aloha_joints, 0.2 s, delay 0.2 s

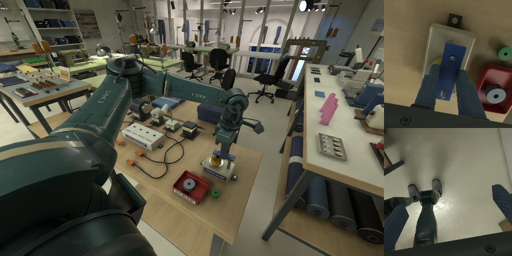R joints -26 120 24 118 -68 74 -142, 378 -332 181, 0 0 -100, 0 -100 0, 110. L joints 105 47 -113 99 -81 78 150, 471 236 108, -2 2 -100, -98 -18 1, 23. Torso joints 435. Base. Head 42 35. Camera 95 59 500, 61 55 -57, 67 -74 0
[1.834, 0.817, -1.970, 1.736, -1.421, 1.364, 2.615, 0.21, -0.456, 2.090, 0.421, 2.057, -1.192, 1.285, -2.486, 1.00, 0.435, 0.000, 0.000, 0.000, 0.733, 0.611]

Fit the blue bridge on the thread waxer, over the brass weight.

[1.830, 0.820, -1.971, 1.739, -1.427, 1.353, 2.608, 0.30, -0.456, 2.090, 0.422, 2.056, -1.191, 1.286, -2.486, 1.00, 0.435, 0.000, 0.000, 0.000, 0.732, 0.611]
